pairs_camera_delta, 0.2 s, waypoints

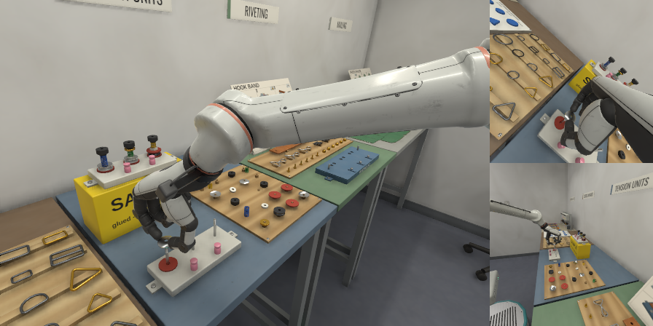R -155 156 533, -4 91 42, -85 -26 46, 11, tips 24 42 155, 25 87 157, 9 61 103, -14 58 92, -30 56 83. Camera 441, 5 -91 -42

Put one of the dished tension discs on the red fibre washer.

position x=-1 y=+6 z=+3 rotation rx=-1.0 ry=-0.5 rz=+0.9 grip=-2 thumb thumb_x=+0 thumb_y=+1 thumb_z=-1 index index_x=+0 index_y=-2 index_z=+0 middle middle_x=+0 middle_y=+0 middle_z=+0 ring ring_x=+0 ring_y=+0 ring_z=+0 little little_x=+0 little_y=+0 little_z=+0
